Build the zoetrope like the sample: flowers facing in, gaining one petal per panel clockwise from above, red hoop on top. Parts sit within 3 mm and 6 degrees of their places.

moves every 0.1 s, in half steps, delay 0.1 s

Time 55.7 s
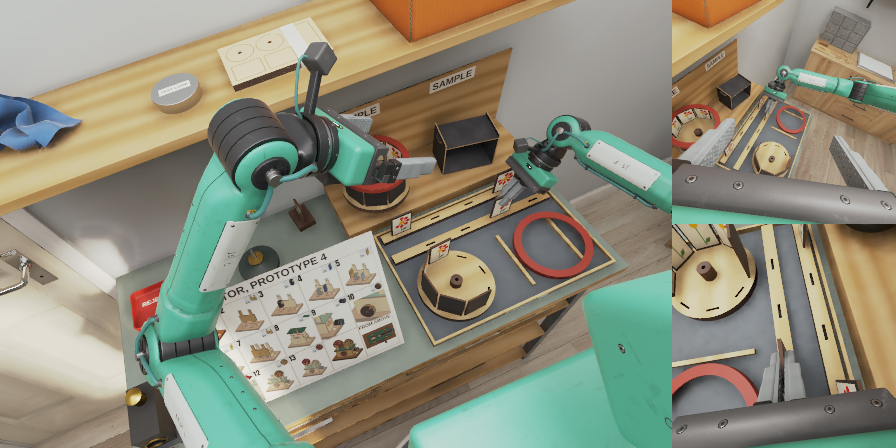C556 R573723404445581477463501593003e651668339 L505604348567556548563491423110e420648295

hold
hold
R500476498
R497458493
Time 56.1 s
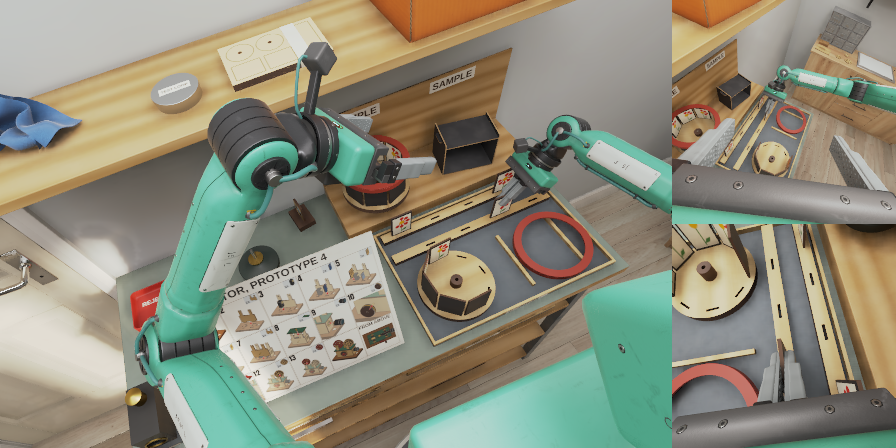C556 R573723404445581477463501593003e651668339 L505604348567556548563491423110e420648295

R483460477500506498500
R467476457500512500500
R460486452500524500500
R461494454500534500500
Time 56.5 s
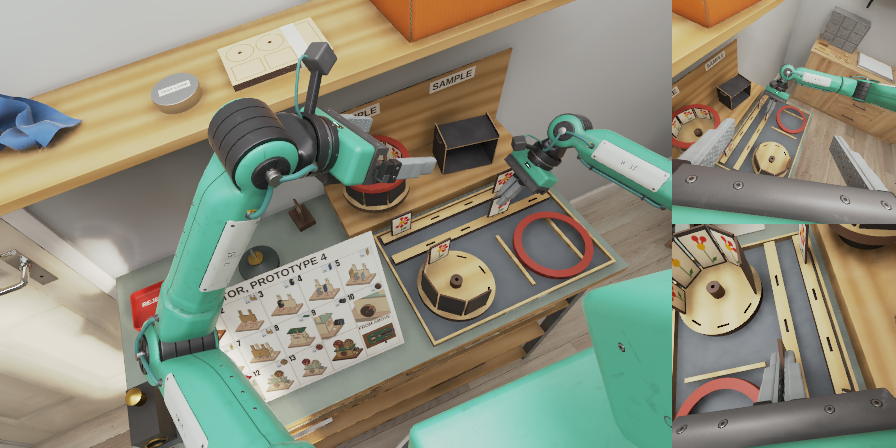C556 R568716399444581481469501595003e655667337 L505604348567556548563491423110e420648295

R461498458500538502500
R462500458500538502500
R464500461500538500500e508522465
R466500461500540500500
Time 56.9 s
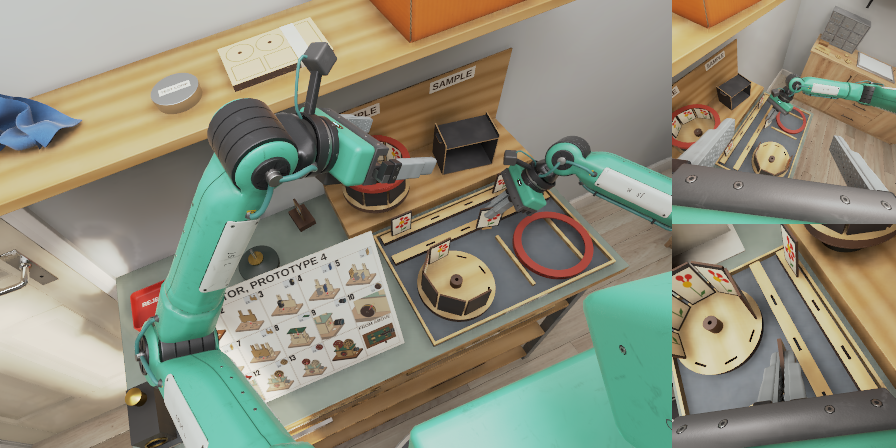C556 R560716390441580497496500600003e660669330 L505604348567556548563491423110e420648295

R464500461500540500500
R464500461500538500500
R460506460500534500500
R458510461500530500500
